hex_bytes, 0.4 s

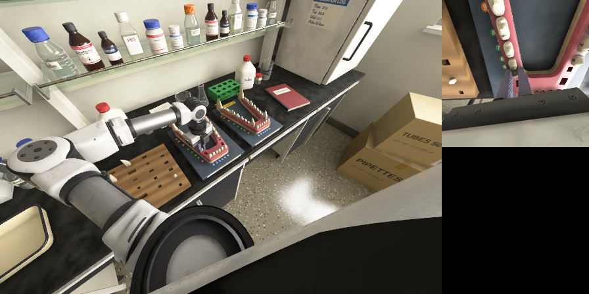R -90 542 410, 0 100 0, 68 0 74, 12. Base. Camera 610, 0 79 61, 100 0 0

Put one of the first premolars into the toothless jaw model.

8027FE809800800800BA9800800800
